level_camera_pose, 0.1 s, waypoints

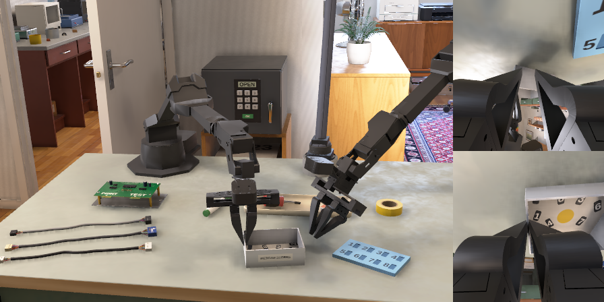R 19 567 1071, 2 98 -21, 100 -1 3, 1. L 171 567 1104, -57 78 -25, 41 0 -91, 17. Camera 603, -1 32 95, 100 3 0
R505642518502598479600499503001 L543642526443578475541500409017

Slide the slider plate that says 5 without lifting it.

R506642524501598479600499497000 L543642526443578474541499409018
